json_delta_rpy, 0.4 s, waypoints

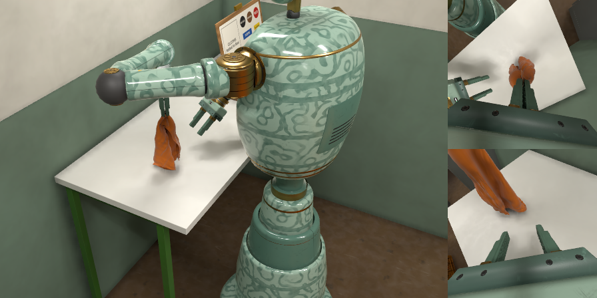R 392 62 102, 21 69 -70, 96 -30 -1, 56. L 360 232 258, 0 -1 -100, 54 84 -1, 3. Base. Camera -742 1105 1075, 57 -59 -57, -72 -69 0

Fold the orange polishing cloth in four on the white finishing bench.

{"right": {"position": {"x": 0.1, "y": 0.0, "z": 0.0}}, "left": {"position": {"x": 0.1, "y": -0.1, "z": 0.1}, "grip": 0.05}}
